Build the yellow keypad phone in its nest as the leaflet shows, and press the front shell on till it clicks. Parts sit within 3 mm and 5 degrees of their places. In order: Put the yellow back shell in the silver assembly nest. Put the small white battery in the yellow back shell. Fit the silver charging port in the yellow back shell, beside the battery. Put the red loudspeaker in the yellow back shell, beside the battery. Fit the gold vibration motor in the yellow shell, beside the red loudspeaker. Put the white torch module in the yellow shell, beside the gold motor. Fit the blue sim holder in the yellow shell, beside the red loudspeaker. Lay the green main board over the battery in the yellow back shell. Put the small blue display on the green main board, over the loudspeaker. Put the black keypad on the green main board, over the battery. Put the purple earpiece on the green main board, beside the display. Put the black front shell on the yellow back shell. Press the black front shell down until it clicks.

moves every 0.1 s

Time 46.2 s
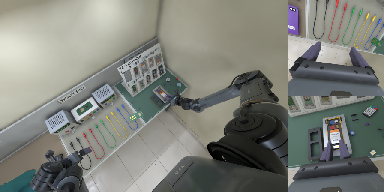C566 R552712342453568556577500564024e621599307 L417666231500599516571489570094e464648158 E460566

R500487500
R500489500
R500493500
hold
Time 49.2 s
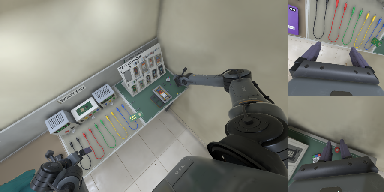C566 R585710395525568569594500467028e609603313 L417666231500599516571489570094e464648158 E460566

hold
hold
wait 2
R499504499
R499509499
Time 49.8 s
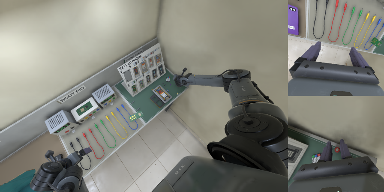C566 R585710395524568569594500467028e609604313 L417666231500599516571489570094e464648158 E460566

R498512498
R498511499
R499510500
R500508500
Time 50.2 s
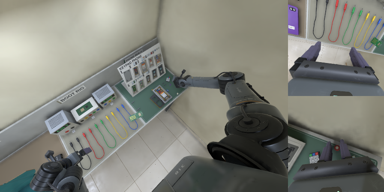C566 R584715395524568569594500467028e606607313 L417666231500599516571489570094e464648158 E460566

R500505499
hold
hold
hold
R500499501501500500489
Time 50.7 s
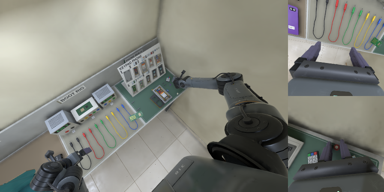C566 R584717394524568569594500467028e605608313 L417666231500599516571489570094e464648158 E460566

hold
R500500500
hold
hold
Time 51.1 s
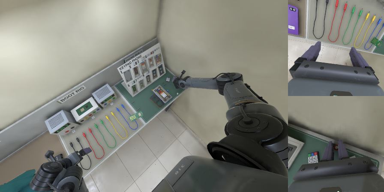C566 R584717395524568569594500467019e605608313 L417666231500599516571489570094e464648158 E460566

hold
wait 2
R500495500
R500488500
R500476500
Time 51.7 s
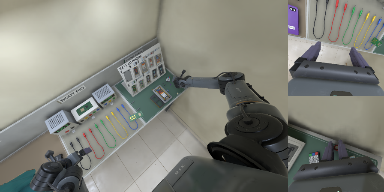C566 R584714394524568569594500467019e607606313 L417666231500599516571489570094e464648158 E460566

R498468499500498500500
R493471495499492500500
R487479490499487500500
R483490486500484500500
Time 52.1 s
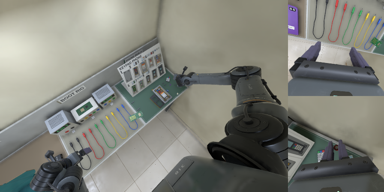C566 R581702392517568571597500477019e615596313 L417666231500599516571489570094e464648158 E460566

R482498485500482500500
R481501485500481501500
R482500486500481501500
R482501486500482500500
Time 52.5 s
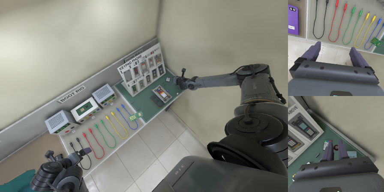C566 R573702386496568573600500505019e619592312 L417666231500599516571489570094e464648158 E460566

R482501486500482500500
R481501485500481500500
R482500485500481500500
R481500486500482500500
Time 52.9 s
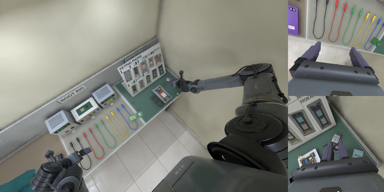C566 R566702380479569570596500530019e621591311 L417666231500599516571489570094e464648158 E460566

R481501486500482501500
R481501486500482501500
R483500486500482500500
R482500486500481500500
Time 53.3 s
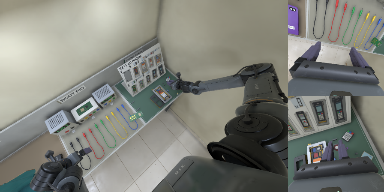C566 R556702373458568560582500557019e621591311 L417666231500599516571489570094e464648158 E460566

R482500485500481500500
R481500485500482500500
R481501486500482500500
R481501486500482500500
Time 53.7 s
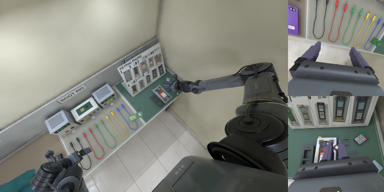C566 R548702366443568546562500578019e621591311 L417666231500599516571489570094e464648158 E460566

R482501485500482500500
R481506485500482500500e490504506
R481511485499484500500
R483514488499489501500
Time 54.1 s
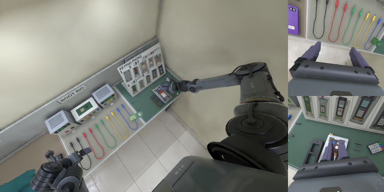C566 R540705360433568529540500592019e617593314 L417666231500599516571489570094e464648158 E460566

R490516491500494500500
R495513494
R497508497500499500500
R499506499
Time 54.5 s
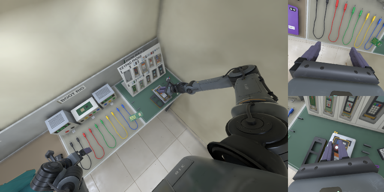C566 R536710357431568525534500594019e614597314 L417666231500599516571489570094e464648158 E460566

R500505500
R500503500
hold
hold
hold
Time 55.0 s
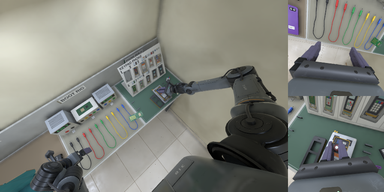C566 R536712357431568525534500594019e613598314 L417666231500599516571489570094e464648158 E460566

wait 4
R500501500
R500502500
R500502500
R501503500
